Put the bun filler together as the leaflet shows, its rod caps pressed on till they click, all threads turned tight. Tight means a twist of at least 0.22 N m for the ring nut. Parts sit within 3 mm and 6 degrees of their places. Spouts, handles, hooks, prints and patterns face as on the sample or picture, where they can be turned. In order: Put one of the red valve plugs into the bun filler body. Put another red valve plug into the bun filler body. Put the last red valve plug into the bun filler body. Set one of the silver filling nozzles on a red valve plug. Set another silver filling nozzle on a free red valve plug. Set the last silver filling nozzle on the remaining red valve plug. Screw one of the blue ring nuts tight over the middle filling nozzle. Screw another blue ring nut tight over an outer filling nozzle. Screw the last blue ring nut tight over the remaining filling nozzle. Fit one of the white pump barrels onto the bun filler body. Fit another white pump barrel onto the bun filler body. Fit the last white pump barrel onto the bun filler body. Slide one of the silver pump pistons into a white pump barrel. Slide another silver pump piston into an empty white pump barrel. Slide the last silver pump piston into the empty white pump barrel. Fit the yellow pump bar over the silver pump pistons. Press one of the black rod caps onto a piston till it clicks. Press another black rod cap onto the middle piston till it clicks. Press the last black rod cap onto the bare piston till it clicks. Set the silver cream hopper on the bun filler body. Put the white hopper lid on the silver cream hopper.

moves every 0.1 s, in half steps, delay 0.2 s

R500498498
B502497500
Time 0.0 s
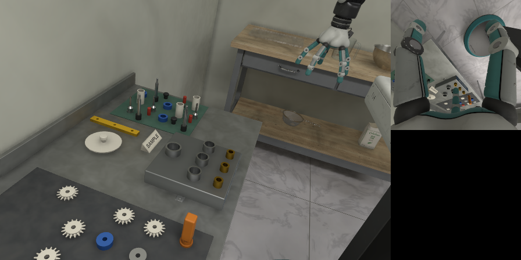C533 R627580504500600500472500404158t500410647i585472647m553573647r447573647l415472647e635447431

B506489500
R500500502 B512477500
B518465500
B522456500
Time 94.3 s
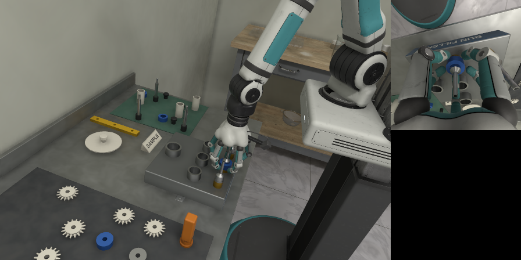C533 R543638426500600500404500473047t500468647i530491647m518526647r481526647l470490646e583483441

R502498502500394500500
R500498502500396500500
R502498502500396500500
R502498502500394500500
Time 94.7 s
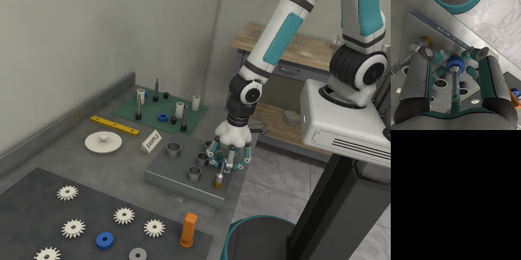C533 R543638427500600500451500413047t500468647i530491647m518526647r481526647l470490646e583483441

R502498502500394500500
R502498502500394500500
R502498502500394500500
R502498502500394500500
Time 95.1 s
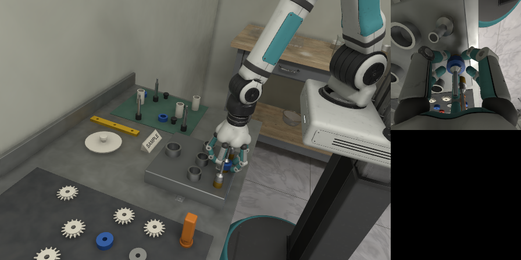C533 R543638427500600500536500407047t500468647i530491647m518526647r481526647l470490646e583483441

R502498502500394500500
R502498502500394502500
R502498502500398502500t500502500i498500500m499499500r501498500l501500500
R502498502500410500500t500506500i495501500m497496500r503496500l504501500
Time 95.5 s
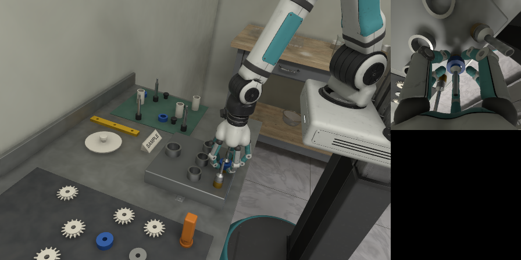C533 R543638427500600500591500460047t500468647i530491647m518526647r481526647l470490646e583483441

R500498502500428500500r503496500
R500498502500460500500t500506500i495502500m497496500r503495500l504501501
R502498502500490500500t500506500i495502500m497496500r504495500l504502501
R502500502500526500500t500501500i495502500m500499500r501499500l504502500
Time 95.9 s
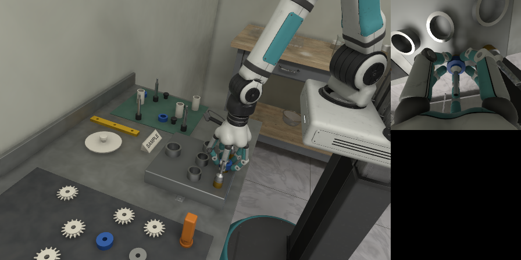C533 R543638427500600500600500501037t500474647i525492647m516523647r484521647l474491647e583483441

R502500502500558500500t500500499i499500499l506502499
R502500502500582500500t500507497i492503496m495493496r505492496l508502496
R502500502500598500500t500516492i481507489m487484490r512482489l518505490
R502500502500606500500t500522489i473510483m482477484r517475483l526507484
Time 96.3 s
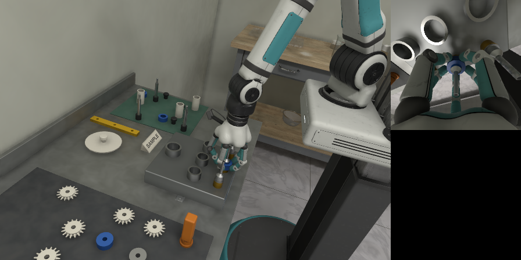C533 R543638427500600500594500465037t500475647i524491647m516522647r485521647l476493647e583483441

R502498502500606500500t500523487i470511481m481475482r518474481l529508482
R502498502500606500500
R502498502500606502500i472511482l529507482
R502498500500606502500m481476482
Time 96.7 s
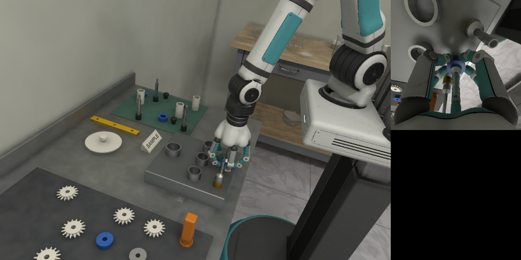C533 R543638427500600500542500409033t500476646i522492646m515520646r486520647l477493646e583483441

R502498500498606500500
R502498500498606500500
R502498500500606500500
R500498500500606500500
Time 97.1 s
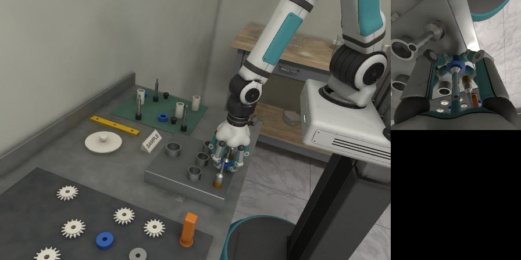C533 R543638427500600500465500406033t500476646i522492646m515520646r485520647l477493646e583483441

R500498502500606500500
R500498502500606500500
R500498500500606500500t500522488i472512482l529506482
R500498502500606500500
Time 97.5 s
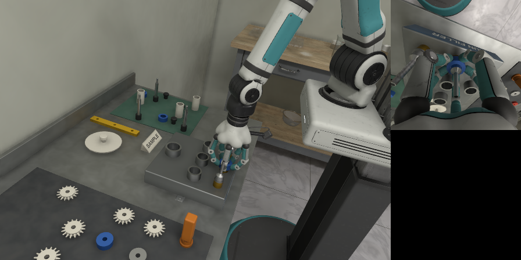C533 R543638427500600500405500468033t500476647i522492646m515520646r485520647l477493646e583483441

R500498502500604502500
R500498502500606502500
R500498502498606500500
R500498502498606500500
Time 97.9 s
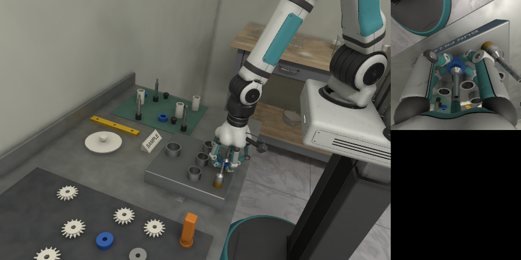C533 R543638427500600500410500544033t500476647i523492646m515521646r485520647l477493646e583483441

R500498502500606500500
R500498502500606500500
R500498502500606500500
R502498502500606500500
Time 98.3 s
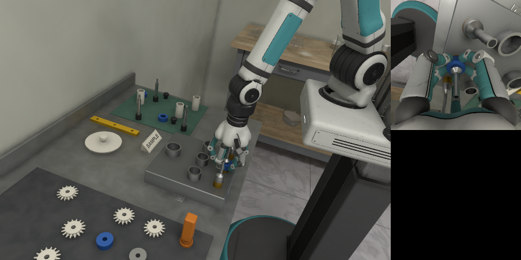C533 R543638427500600500459500591033t500476647i522492646m515521646r485520647l477493646e583483441

R502498502500604500500
R503498503500604500500
R503498503500604500500t500517492i479509488m485482488r515480487l523504488
R502498502500592500500t500506498i492503497m495494497r505493497l508502497
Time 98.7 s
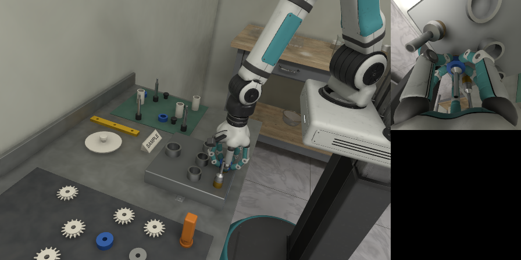C533 R543639427500600500535500594033t500476647i522492646m515521646r485520647l477493646e583483441

R502498502500572500500t500499500i500500501m501500500r500501500l500501500
R502498502500542500500i501500500l500500499
Rm500500499r500500499l500500499
Rt500500499i501501499m500501499r499500499l500499499
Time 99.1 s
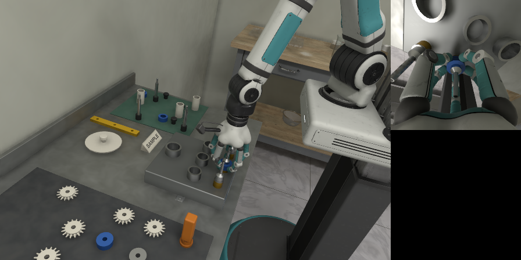C533 R543638427500600499577500563037t500474647i524491647m516522647r484522647l475493647e583483441

Rt500498499i502500499m501502499r498502499l498499499
Rt500494499i506499499m503505500r496504500l495498500
Rt500494500r497504500l495498500
Rt500496500i504499500m502502500r499502500l497499500
Rt500499500m500500501
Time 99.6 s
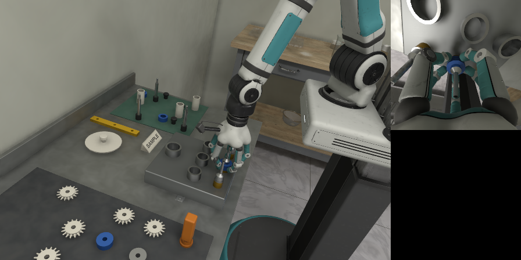C533 R543638427500600500578500563044t500470646i528491646m518525646r482524647l472491646e583483441

R502498502500496500500
R502498502500472500500
R502498502500442502500
R502498502500418502500
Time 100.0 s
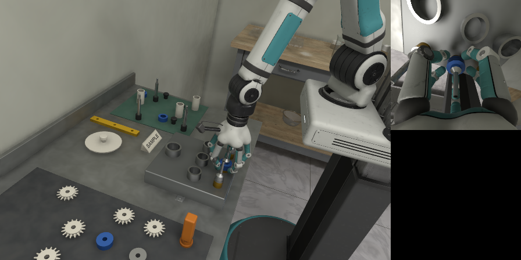C533 R543638427500600500572500569048t500468646i530490646m519526647r481525646l470491646e583483441

R502498502500404500500
R500498500500396500500
R500498502500394500500
R502498502500394500500
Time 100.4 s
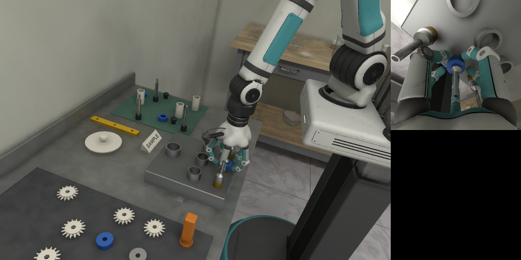C533 R543638427500600500522500597048t500468646i530490646m519526647r481525646l470491646e583483441

R502498502500396500500
R502500502500396500500
R502500502500394500500
R502498502500394500500
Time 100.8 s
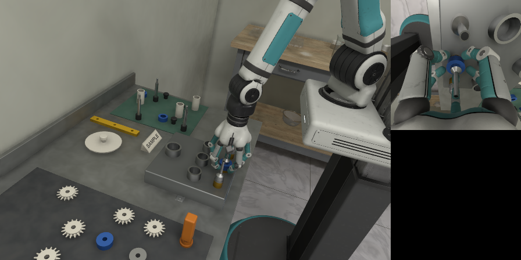C533 R543638427500600500447500585048t500468646i530490646m519526647r481525646l470491646e583483441

R502498502500394500500
R502498502500394500500
R502498502500394500500
R502498500500394500500
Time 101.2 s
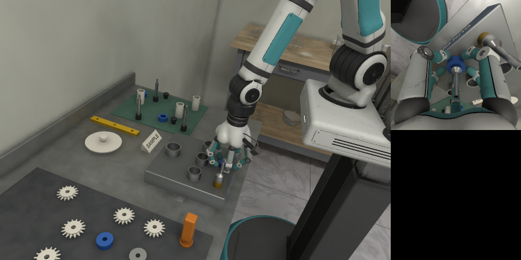C533 R543638427500600500402500522048t500468646i530490646m519526647r481525646l470491646e583483441

R500498500500396500500
R500498502500396500500
R502498502500394500500
R502498502500394500500
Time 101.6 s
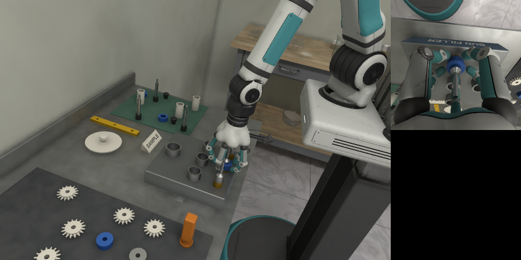C533 R543638427500600500415500447048t500468646i530490646m519526647r481525646l470491646e583483441

R502498502500394500500
R502500502500394500500
R502500502500394500500
R502498502500394500500
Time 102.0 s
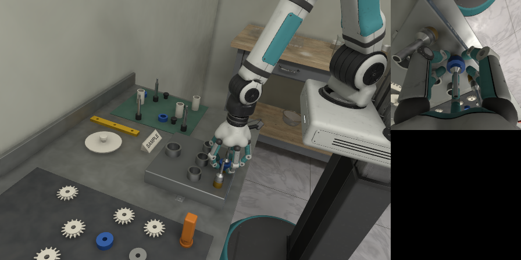C533 R543638427500600500478500402048t500468646i530490646m519526647r481525646l470491646e583483441

R502498502500396500500
R502498502500396500500
R502498502500394500500
R502498502500394500500
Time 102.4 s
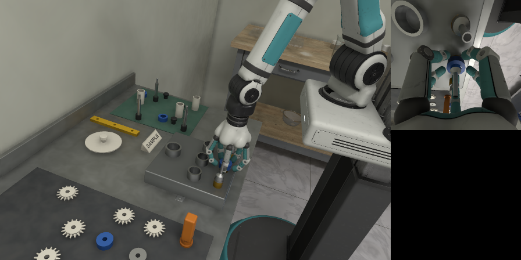C533 R543638427500600500561500421048t500468646i530490646m519526647r481525646l470491646e583483441

R502498502500398500500t500501500i499500500m498498499r501499500l501500500
R502498502498410500500t500504500i496501500m496495499r503496500l504501500
R502498502498428500500
R502498502500458502500t500504500m497496500r503496500l504501500
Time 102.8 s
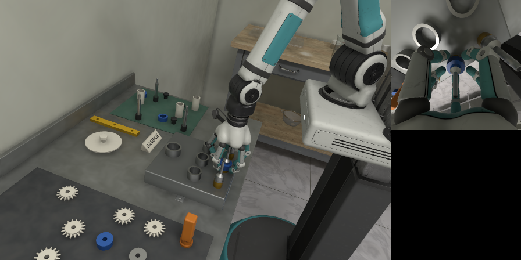C533 R543638427500600500597500476046t500469646i530490646m518525647r482525646l470491646e583483441

R500498502500490502500t500504500i496501500m498496500r503496500l504501500
R500498500500526500500t500504500i496501500m498496500r503496500l504501500
R500500500500556500500t500502500m501500500r501500500l499500500
R502500502500582500500t500503498i496502498m496495497r504494497l505501498
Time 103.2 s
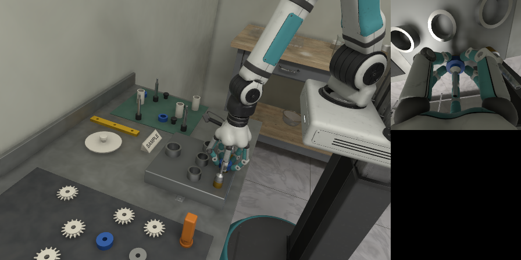C533 R543638427500600500600500498036t500473646i526491646m515521647r484521647l474492647e583483441

R502500502500598500500t500511495i485506492m488485491r510484491l516505492
R502500502500606500500t500518490i475509485m482477483r515476483l526508485
R500498502500606500500t500520489i473510483m481476481r517474481l527509483
R500498502500606500500m482477482r516475482
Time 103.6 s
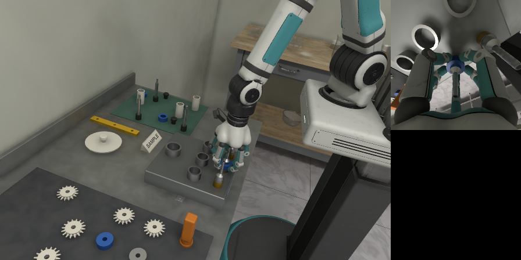C533 R543639427500600500573500432033t500475646i524492646m514519646r486520646l476492646e583483441

R500498502500606502500i474509484
R500498502500606502500l526510484
R500498502500606500500i474508484
R500498502500606500500
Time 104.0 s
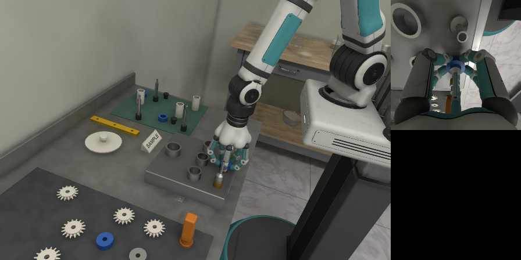C533 R543639427500600500514500401032t500475645i524493645m514519646r486520646l477492645e583483441

R502498502500606500500
R502498502500606502500
R502498502500606500500
R502498502500606500500
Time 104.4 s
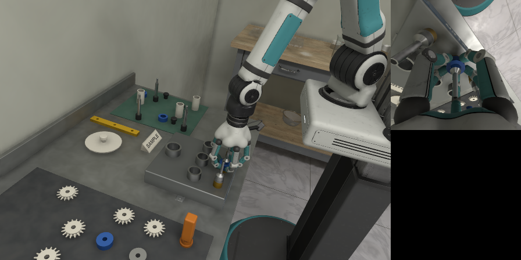C533 R543639427500600500439500421032t500475645i523492645m514519646r487520646l477492645e583483441

R502498502500606500500
R502498502500604500500
R502498502500606500500
R502498502500606500500r515474482l525510484
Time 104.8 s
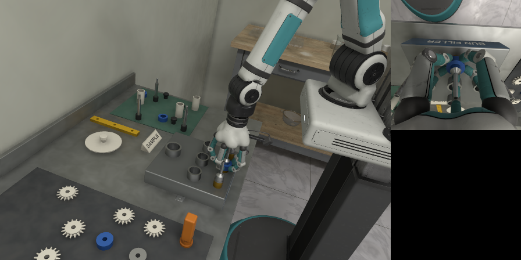C533 R543639427500600500400500496032t500475646i523492645m514519646r487520646l477492645e583483441

R502498502500606500500
R502498502500606500500
R502498502500606500500
R502498502500606502500
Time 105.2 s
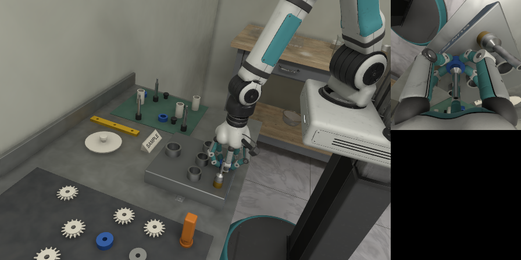C533 R543639427500600500427500568032t500475646i523492645m514519646r486520646l476492645e582483441

R502498502500606500500
R502498502500606500500
R502498502500606500500
R502498502500604500500
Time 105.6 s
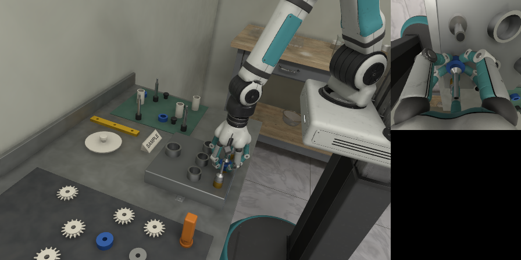C533 R543639427500600500497500600032t500475646i523492645m514519646r486520646l476492645e582483441

R502498502500602500500t500515493i480506489m486482488r511480488l519509489
R502498502500590500500t500505498i493502497m495494497r504493497l507503497
R502498500500572500500t500499500i501500500m500501500r500501500l500500501
R502498500500542500500l499500500
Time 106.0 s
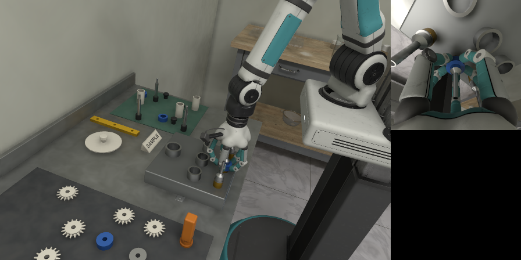C533 R543639427500600500564500576033t500475646i524492646m514519646r486520646l476492646e582483441

R502498502500516502500t500499500m500500499r500500499
Ri500500499m500500499r499500499
Rt500497499i502499499m501502499r498501499l498499499
Ri503499500r497502500l497498500
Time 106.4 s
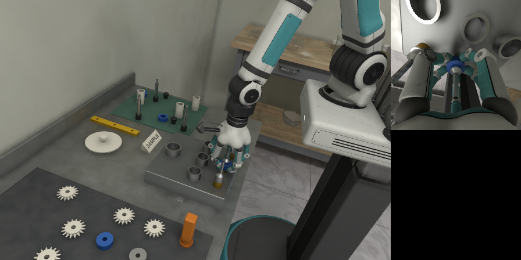C533 R543639427500600500578500562037t500473646i525492646m516521646r486522647l474492646e583483441

Rm501502500r498501500
Rt500499501m502503501r498502501
Rt500499501i502500501
Rt500499501l499500500
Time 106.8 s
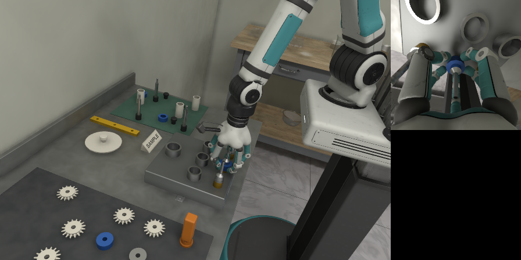C533 R543639427500600500578500563043t500470646i528491646m517524646r483524646l472490646e583483441

Rt500499501r499501500l499500501
hold
Rt500499500
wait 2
R502498502500470500500
R502498502500440500500
R502498500500416500500
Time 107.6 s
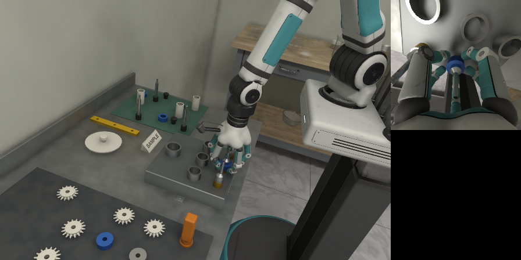C533 R543639427500600500572500569046t500468646i529491646m518525646r482526647l470490647e583483441

R502498500500402500500
R500498502500396500500
R500500502500394500500
R502500502500394500500
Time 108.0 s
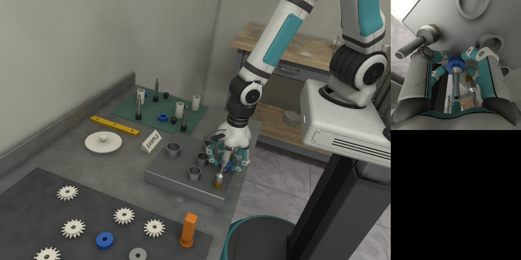C533 R543639427500600500502500600046t500468646i529491646m518525646r482526647l470490647e583483441

R502498502500394500500
R502498502500392500500
R502498502500392500500
R502498502500394500500
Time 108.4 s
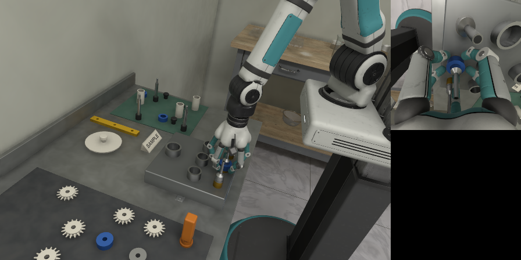C533 R543639427499600500430500571046t500468646i529491646m518525646r482526647l470490647e583483441

R502498502500394500500
R502498502500394500500
R502498502500394500500
R502498502500394500500
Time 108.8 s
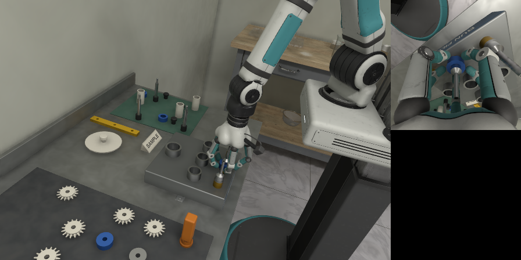C533 R543639427500600500400500501046t500468646i529491646m518525646r482526647l470490647e583483441

R500498502500394500500
R500498502500394500500
R502500502500396500500t500501500i499500500m499499500r501498500l502501500
R502500502500408500500t500505500i496501500m497496500r503496500l505502500
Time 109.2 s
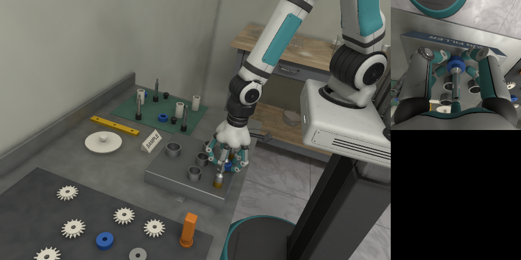C533 R543639427500600500429500429046t500468646i529491646m518525646r482526647l471490647e583483441

R502498502500426500500r503496500l505502500
R502498502500458500500t500505500i495501500m497496500r503496500l506502500
Rt500505500i495501500m497496500r503496500l506502500
R502498502500498502500t500505500i499500500m500499500r500499500l501501500
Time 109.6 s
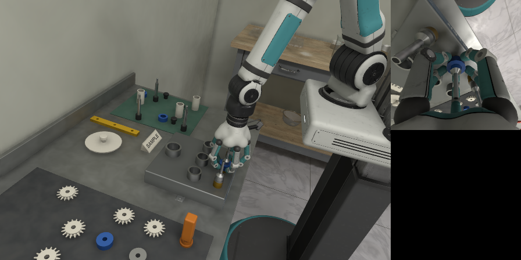C533 R543639427500600500466500406037t500474647i526492647m515522647r484522647l475492647e583483441

Rt500507497i489504495m493490495r507490495l512504494
R502500500500500500500t500522487i469510480m481473479r520473479l532511478
Rt500533475i455514461m472461460r528461460l545515459
R502498502500508500500t500536471i454514455m472460454r529460454l547516453
